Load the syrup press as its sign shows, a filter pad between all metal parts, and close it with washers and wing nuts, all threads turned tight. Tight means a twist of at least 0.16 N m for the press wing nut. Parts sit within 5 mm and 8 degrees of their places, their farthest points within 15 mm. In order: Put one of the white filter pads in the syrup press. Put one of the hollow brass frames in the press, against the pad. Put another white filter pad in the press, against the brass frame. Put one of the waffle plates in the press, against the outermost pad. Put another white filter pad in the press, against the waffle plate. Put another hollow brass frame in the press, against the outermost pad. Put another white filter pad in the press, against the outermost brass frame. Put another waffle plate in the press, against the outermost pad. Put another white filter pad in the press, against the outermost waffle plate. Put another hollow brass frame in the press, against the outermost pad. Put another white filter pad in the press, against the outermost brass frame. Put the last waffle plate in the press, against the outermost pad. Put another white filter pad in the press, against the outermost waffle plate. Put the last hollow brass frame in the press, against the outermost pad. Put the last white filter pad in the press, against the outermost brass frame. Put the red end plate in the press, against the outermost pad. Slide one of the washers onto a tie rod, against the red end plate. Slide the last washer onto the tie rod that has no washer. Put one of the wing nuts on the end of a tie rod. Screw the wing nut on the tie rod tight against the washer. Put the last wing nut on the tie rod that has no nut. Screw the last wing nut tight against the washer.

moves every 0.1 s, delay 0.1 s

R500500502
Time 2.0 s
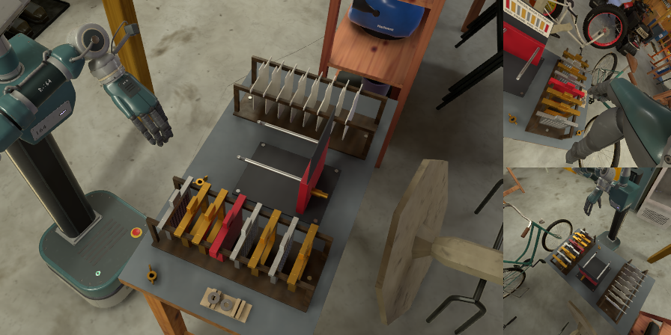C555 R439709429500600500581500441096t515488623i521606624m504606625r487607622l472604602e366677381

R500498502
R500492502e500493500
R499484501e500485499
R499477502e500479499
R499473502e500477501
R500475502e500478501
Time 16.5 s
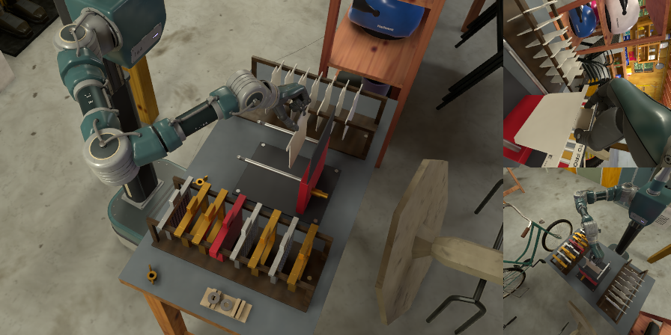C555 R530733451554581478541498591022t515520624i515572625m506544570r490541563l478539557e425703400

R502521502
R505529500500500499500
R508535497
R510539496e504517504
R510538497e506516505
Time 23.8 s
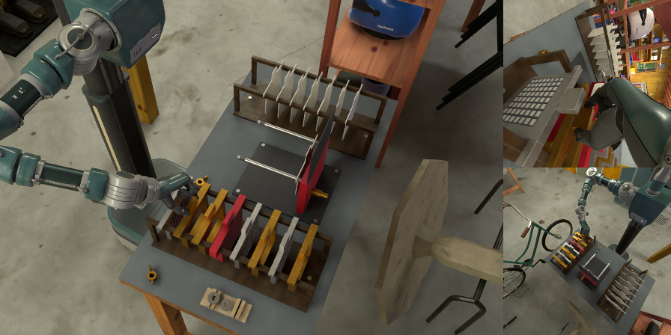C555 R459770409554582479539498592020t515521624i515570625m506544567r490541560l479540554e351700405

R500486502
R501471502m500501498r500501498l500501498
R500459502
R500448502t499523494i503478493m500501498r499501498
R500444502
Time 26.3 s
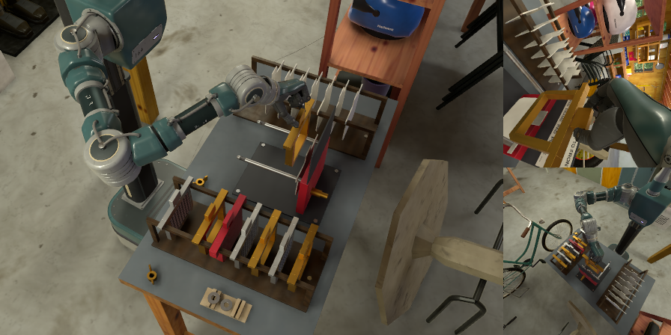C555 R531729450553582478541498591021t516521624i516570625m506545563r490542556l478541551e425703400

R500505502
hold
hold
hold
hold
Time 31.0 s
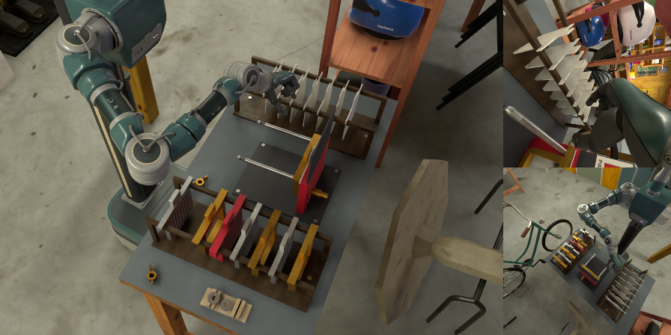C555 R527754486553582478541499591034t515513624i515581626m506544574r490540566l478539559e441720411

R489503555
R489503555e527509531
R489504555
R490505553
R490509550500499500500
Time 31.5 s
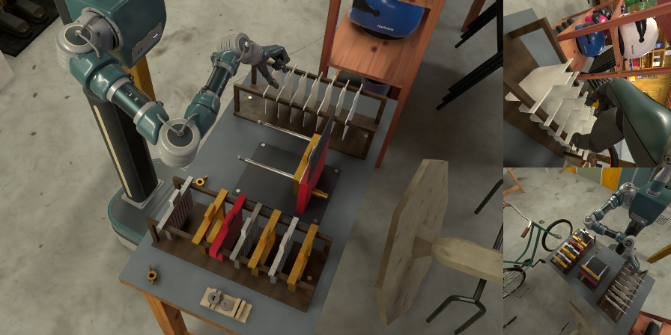C555 R522756515553582478541498591034t515513624i515581626m506544574r490540566l478539559e456726428

R492515540
R495524524
R497525510
R498521502
R499513500
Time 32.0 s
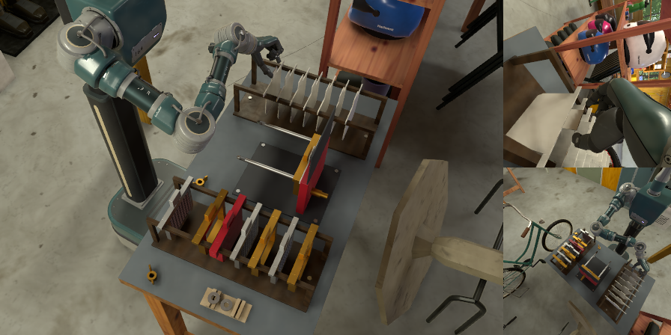C555 R519765532553582478540499591034t515513624i515581626m506544574r490540566l478539559e462733441

hold
R499501501
hold
hold
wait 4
R499501499500501500500t500505500i500495500
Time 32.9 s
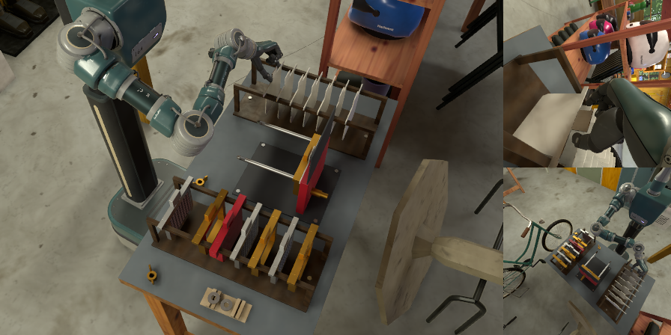C555 R519769532553582478540498591034t515513624i515581626m506544574r490540566l478539559e460736441

R499501498
Rt500505500i500495500
Rt500504500i500494500
Rt500504500
Rt500504500
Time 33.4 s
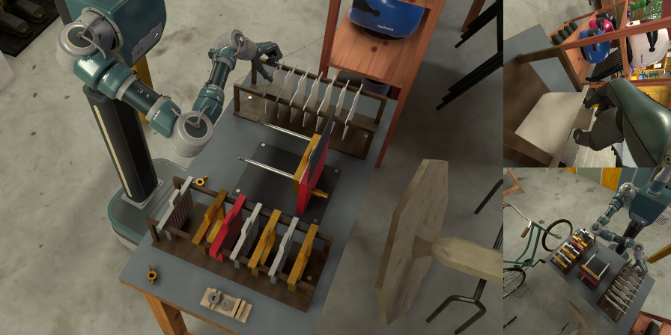C555 R519769531553582478541498591025t515519625i515574626m506544574r490540566l478539559e460736441

Ri501496499m500500499r500500499
Rt500502499m500500498r500500498l501500499
R499499500t500503499i500495499m500500498l501500498
R499493500m500500498r500501498
R500485501
R500471501m500500499l500500499e509481499
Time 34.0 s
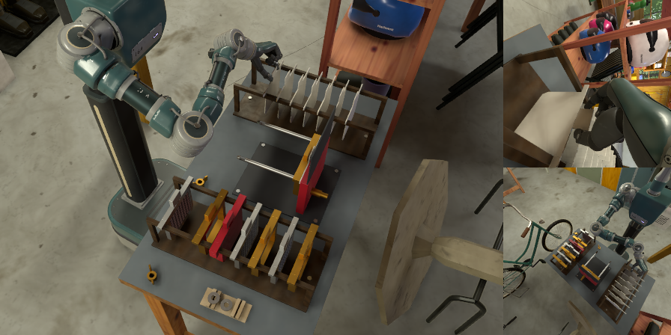C555 R519768531553582478541498591023t515520624i515571625m507544572r490540564l479540557e460735441

R500458501
R500448501
R500445501
R500443500
R500445497
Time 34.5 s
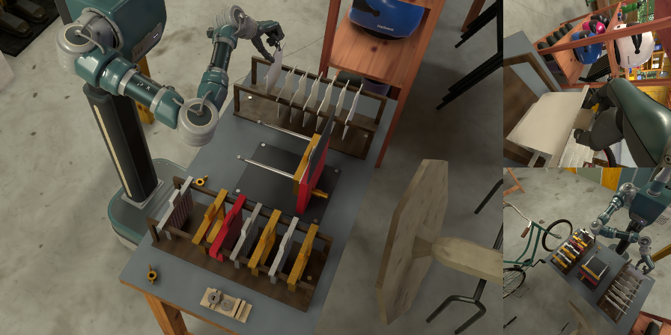C555 R519746531553582478541498591023t515520624i515571625m507544571r490541563l479540557e466722441

R502455483
R505468466500501500500
R507483452
R507494446
R507500444
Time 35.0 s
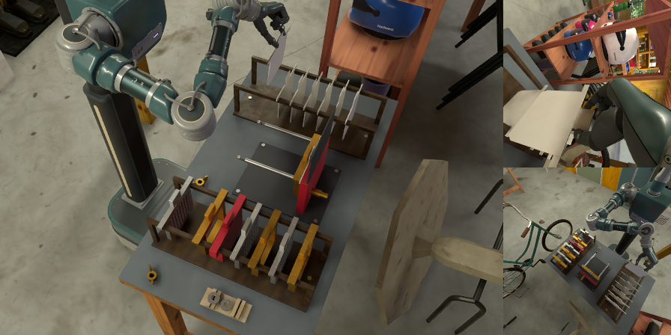C555 R521726519553582478541498591023t515520624i515571625m507544571r490541563l479540557e463711432

R508500445
R508500446
R508500446
R508500446
R509499446
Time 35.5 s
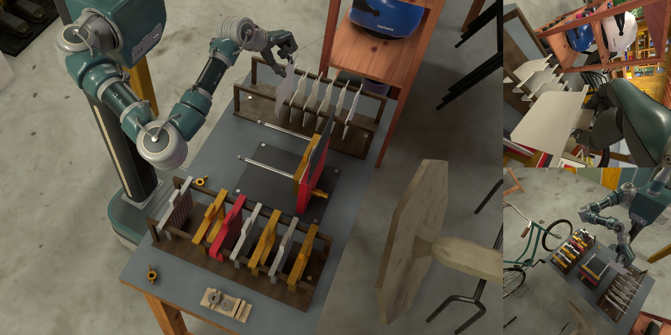C555 R524726488553582478541498591023t515520624i515571625m507544571r490541563l479540557e446714414

R509499446
R508501446
R507505450499500499500
R506509457
R504512474
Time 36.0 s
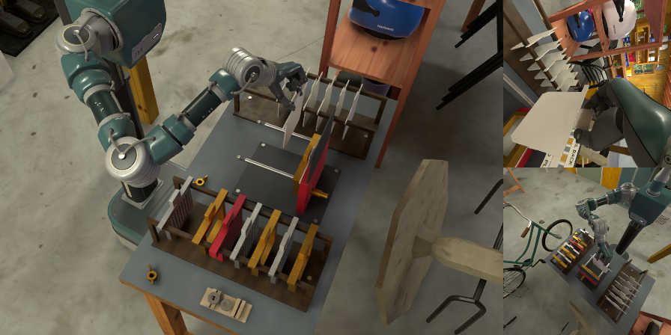C555 R528727459553582478541498591023t515520624i515571625m507544571r490541563l479540557e432715404

R502513489
R501509499
R500504501
hold
hold
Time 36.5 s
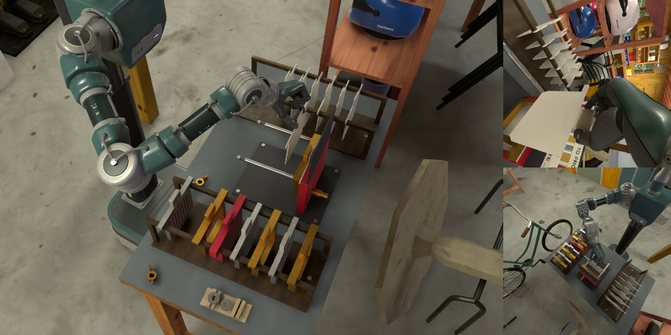C555 R529732452553582478541498591023t515520624i515571625m507544571r490541563l479540557e428718403

R499504502499501499500
R500509503499501498500e496502499
R500516503
R501521501499500499500
R502530500
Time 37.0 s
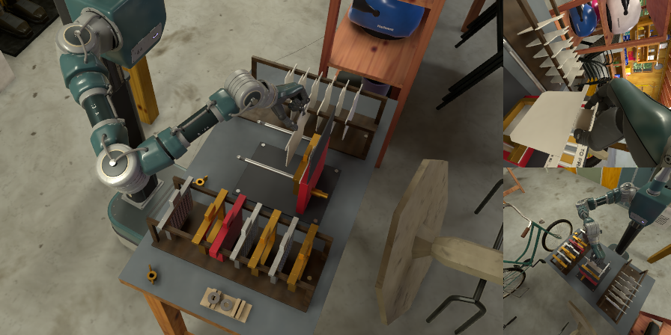C555 R530735452554581477541498591023t515520624i515571625m507544571r490541563l479540557e427718403

R504535499
R504539499
R505539499
R506534499
R506527499
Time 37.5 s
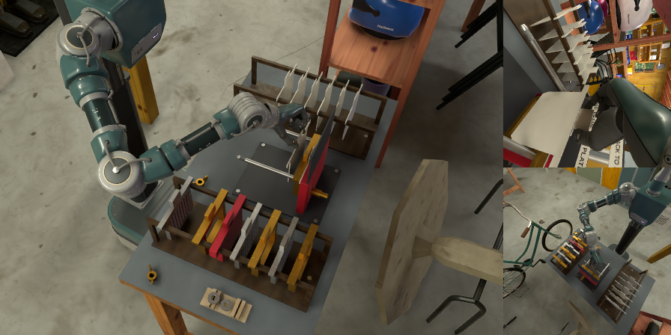C555 R532754450554580476541499591023t515520624i515571625m507544571r490541563l479540557e425727405

R505518499
R504511499
R502506500
R500505501
R499503502
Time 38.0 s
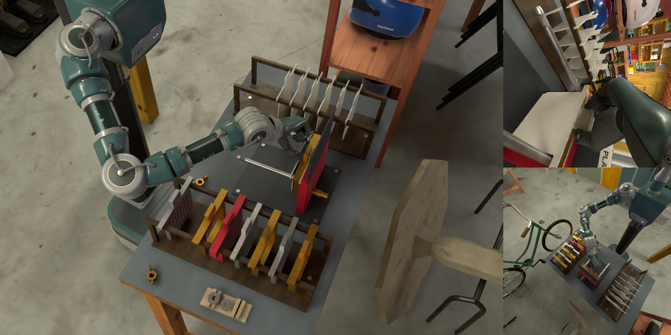C555 R534763449554580476541499591023t515520624i515571625m507544571r490541563l479540557e425731407

hold
hold
hold
hold
hold
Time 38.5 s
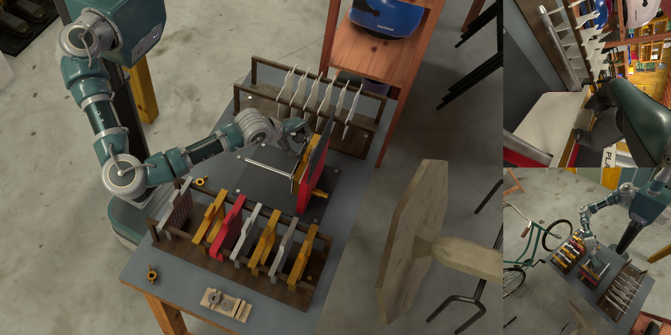C555 R534764449555580476541499591023t515520624i515571625m507544571r490541563l479540557e425732407

hold
hold
Rt500502500i500498500
Rt499500500i500499500
Rt500499500i500501500
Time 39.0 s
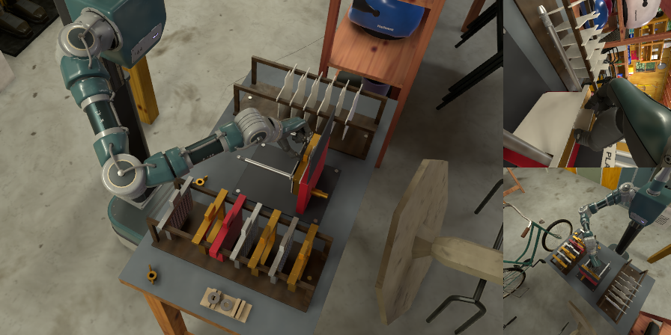C555 R534764449555580476541499591023t515519624i515572625m507544571r490541563l479540557e425732407

Rt500498500i500502500
Rt500498500i500503500
Rt500497500i500503500
Rt500495500i500507500m500500502r500500501l500500501
Rr500500502l500500502
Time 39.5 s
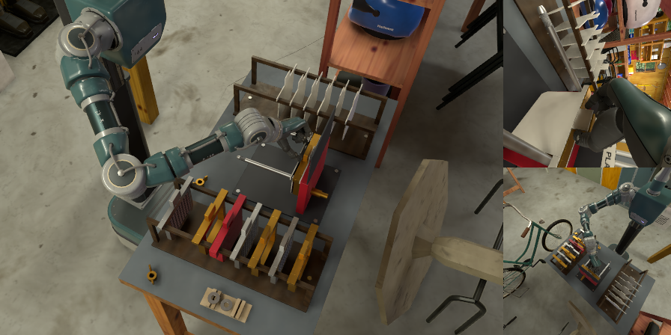C555 R534764449555580476541499591027t515517624i515575625m507544571r490541563l479540557e425732407

Rm500500503
hold
R499497502r500499501l500500501
R496492503
R491482505
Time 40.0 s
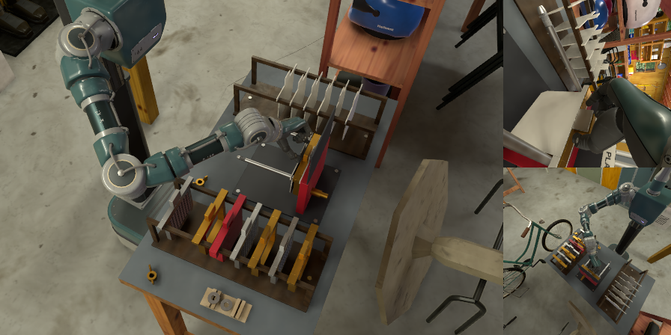C555 R534764449554580476541499591034t515513624i515580625m507544574r490541565l478539559e425732407

R484472506
R474473501500500501500
R462484490
R454495482501500501500
R451501479
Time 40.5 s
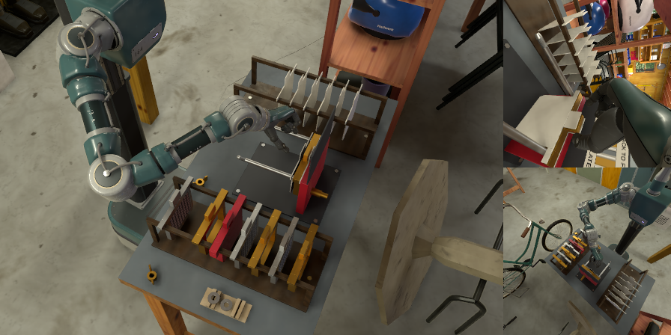C555 R523753449554581476542499591034t515513624i515580625m507544574r490540566l478539559e417727402

R452502480e446487487
R452503480
R453503480
R453503479501500501500
R453503479
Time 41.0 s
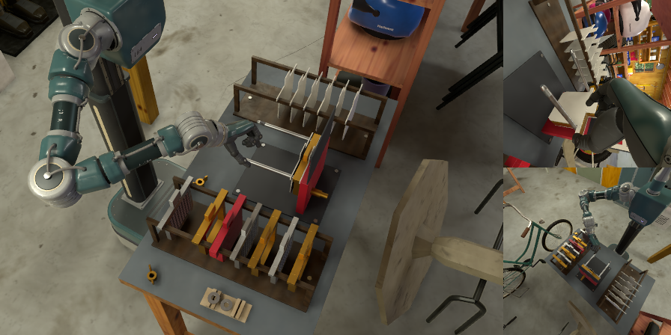C555 R498754437554581477541499591034t515513624i515580625m507544574r490540566l478539559e388721397

R452503478
R452503479
R453502479
R453503479500500501500
R453503478
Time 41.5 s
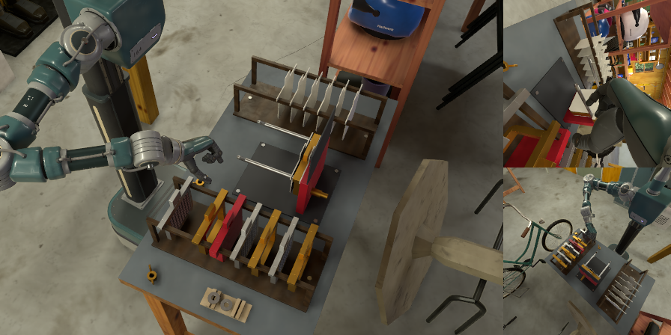C555 R472756426554581478541498591034t515513624i515580625m507544574r490540566l478539559e359705401

R455506479
R459510481500500501500
R468516486
R482523492
R493524498
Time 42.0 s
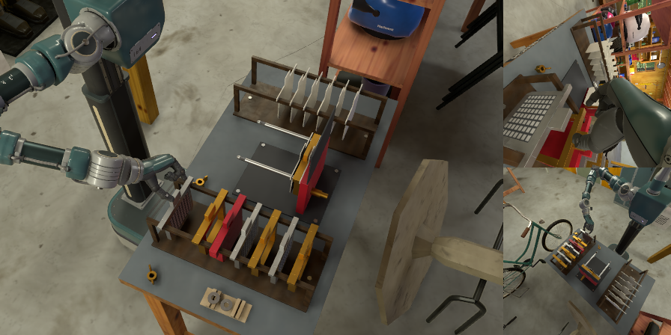C555 R450761416553582478540498591034t515513624i515580625m507544574r490540566l478539559e343688411

R499520500
R500512501
R500505502
hold
hold
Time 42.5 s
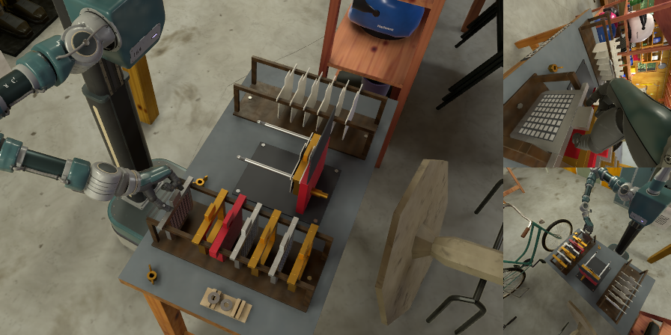C555 R448769415553582479540498592034t515513624i515580625m507544574r490540566l478539559e344690410

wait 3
R501499501
hold
R501500501
hold
hold
Rt500503500i500497500
R500500502500499500500t500509500i500492500
Rt500512500i500488500
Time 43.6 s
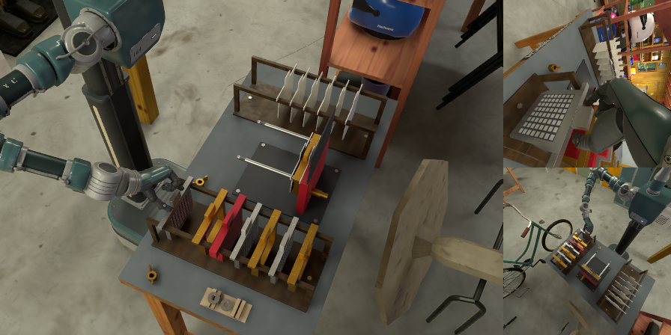C555 R448769415553582479540498592034t515513624i515580625m507544574r490540566l478539559e344690410

R500500502t500511500i500492500
Rt501504499i501494499
Rt501512497i502487496m500500497r500501498l501500498
Rt502520495i503478494r500500497
Rt502521494i503479494m500500497r500500497l501500497
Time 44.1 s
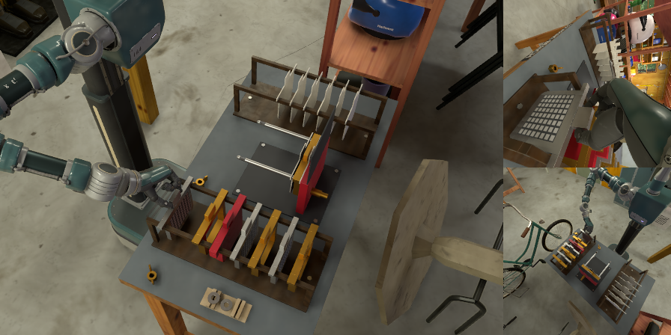C555 R448770415553582479539498592021t515521624i515571625m507544572r490541565l479540558e344690410

Rt502523494i503478494m500500497r500500497
Ri503478494m500500497r500500497l500500498
Rm500500497r500500497l500500498
Rm500500497r500500497l500501498
R499500502
Rm500500497r500501497l500501498
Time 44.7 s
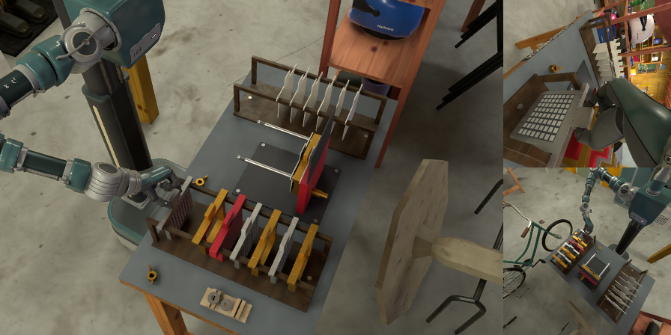C555 R448770415553582479539498592020t515522624i515571625m507544567r490540560l479540554e344690410

hold
R500499501
R501496501m500501498r500501499l500501498
R501490501
R501478502
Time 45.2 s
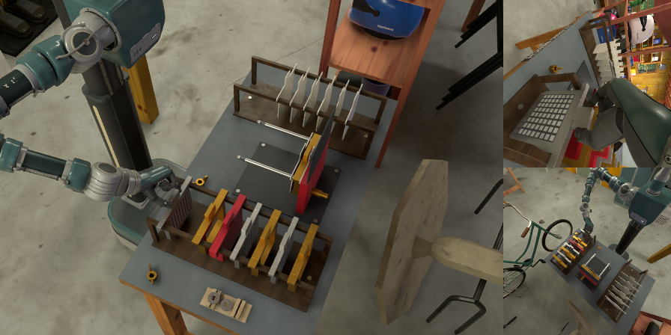C555 R448770415553582479539498592021t515522624i515571625m507544564r490541557l478541552e344690410

R500463502r499502499
R499451502
R500445502
R501443502
R501443502
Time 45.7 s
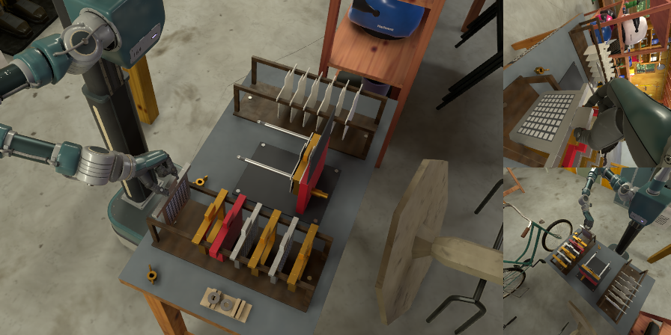C555 R448751415553582479539498592021t516522624i515571625m507545563r490543556l478542550e339684415

R508448505
R520457512
R534471518500499500500
R544486523
R550495525
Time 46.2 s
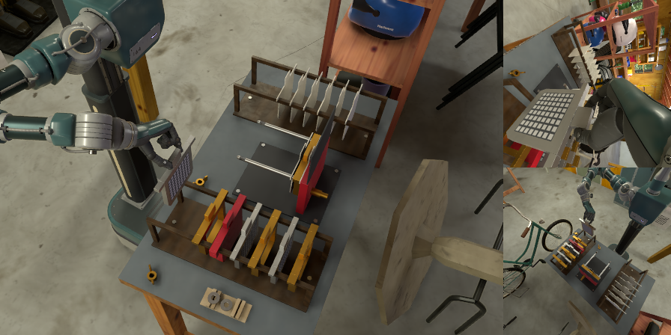C555 R455727419553582479539499592021t516522624i515571625m507545563r490543556l478542550e342686412

R551498527e563556469
R550498527e565547477
R549498528500500499500
R548498528
R548497528
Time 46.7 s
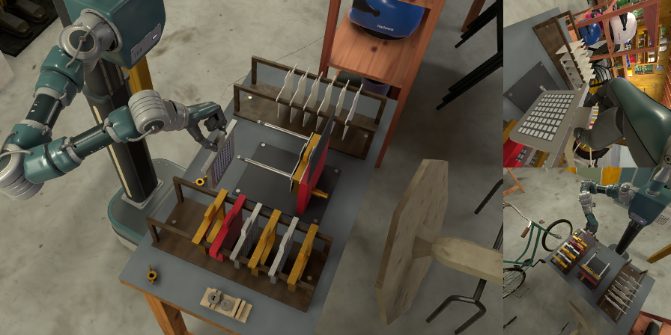C555 R482727431553582479540498592021t516522624i515571625m507545563r490543556l478542550e376712396

R548498527
R547498526
R547498526
R548498526
R546501525499501499500
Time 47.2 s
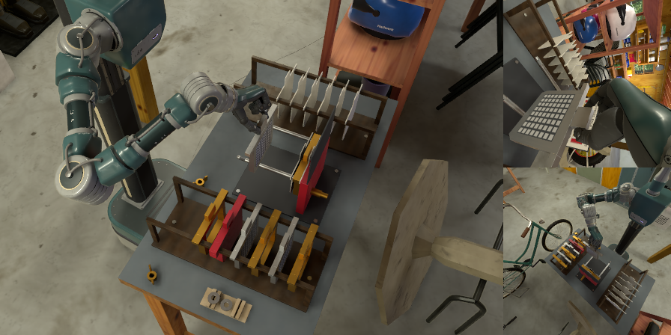C555 R508726443552583479540498592021t516522624i515571625m507545563r490543556l478542550e410720398

R541505523t499523494
R530508518
R516510510
R504509504
R499504501
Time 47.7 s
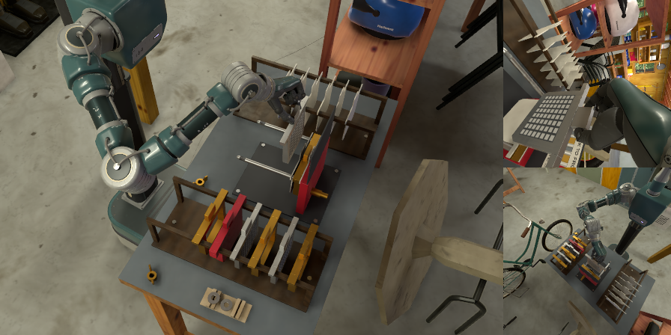C555 R527730453552582478541499591021t515522624i515571625m507545563r490543556l478542550e429722405

hold
R499498502500500499500
hold
hold
R499503501
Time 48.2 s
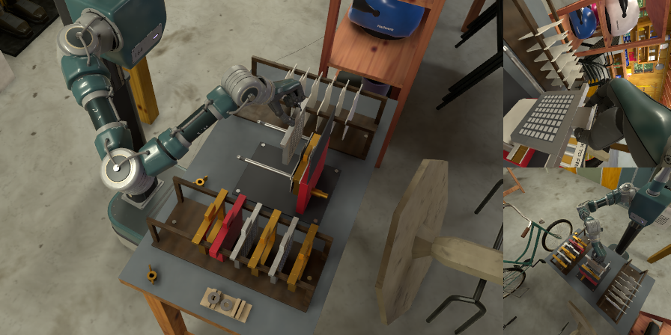C555 R527732453553582478541498591021t515522624i515571625m507545563r490543556l478542550e428723405

R499509501
R500517501
R501523501
R502533500e492513502
R502538500e491516503
